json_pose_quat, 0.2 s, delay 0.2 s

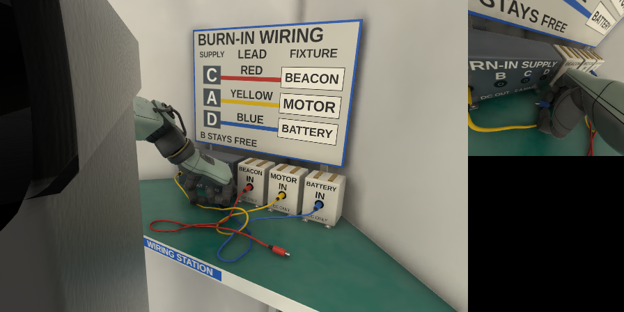R 498 -251 -3, 17 -1 -99, -8 -100 0, 7, tips 22 37 128, 24 74 130, 8 53 89, -14 49 80. Base. Camera -172 -136 327, 93 -24 -28, -24 -97 2
{"arm": {"position": [0.498, -0.251, -0.003], "rotation": [0.003, 0.995, -0.042, 0.086], "gripper": 0.007, "thumb": [0.022, 0.037, 0.128], "index": [0.024, 0.074, 0.130], "middle": [0.008, 0.053, 0.089], "ring": [-0.014, 0.049, 0.080]}, "base": [0.000, 0.000, 0.000]}

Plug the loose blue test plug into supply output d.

{"arm": {"position": [0.498, -0.252, -0.005], "rotation": [0.004, 0.995, -0.042, 0.086], "gripper": 0.000, "thumb": [0.022, 0.040, 0.128], "index": [0.025, 0.068, 0.130], "middle": [0.008, 0.052, 0.089], "ring": [-0.014, 0.048, 0.079]}}
